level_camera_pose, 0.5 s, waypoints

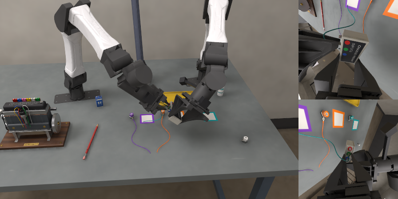R 53 540 696, 77 64 0, 59 -71 38, 17. L 86 561 656, -59 72 -36, 77 64 1, 43. Camera 656, 0 59 80, 100 1 0
R513635424577564500559429538017 L522640414441572464577564501043

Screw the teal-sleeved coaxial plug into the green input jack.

R514635424577564500504495600017 L522640414441572464578563501034
